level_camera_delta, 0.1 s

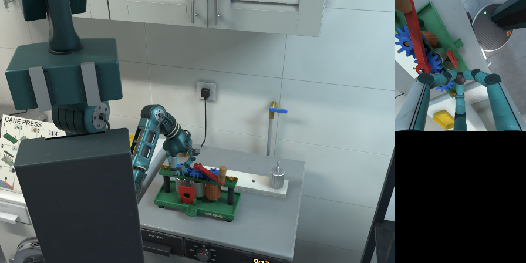R -79 877 1128, 0 100 0, -97 0 -25, 15, tips 0 -16 151, 13 8 150, -13 8 150. Base. Camera 1929, -1 54 84, 100 2 0

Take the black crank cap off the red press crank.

R484510488501480500501t500526483i470481475m530480474 B500500500
